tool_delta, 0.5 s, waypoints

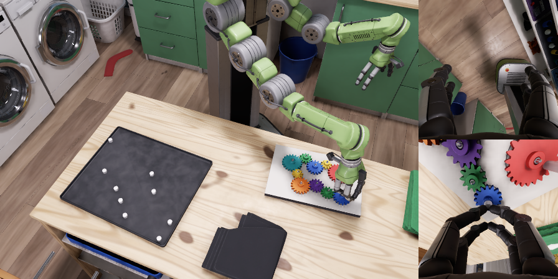R 427 1076 614, 16 97 -20, 79 0 62, 2, tips 18 -9 146, 18 10 146, -18 5 146, -18 -7 146. L 654 1051 1152, 0 100 0, -85 0 -52, 126, tips 18 74 147, 18 -74 147, -18 -74 147, -18 74 147. Base. Camera 1148, -3 78 62, 100 4 0

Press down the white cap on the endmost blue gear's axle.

R499490476502501504504t500497500i500503501m500504500r500496500 L502501500500500500500 B500500500
